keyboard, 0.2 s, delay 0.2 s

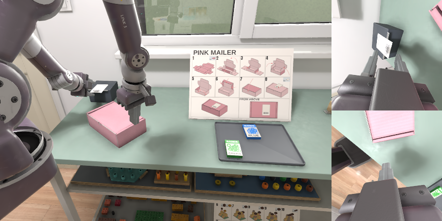R -117 383 575, -13 98 12, 70 1 72, 0. L -359 412 884, 11 57 81, -8 82 -57, 45. Base. Camera 524, -2 52 85, 100 4 0

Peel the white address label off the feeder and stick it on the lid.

L> d1 f7 w9
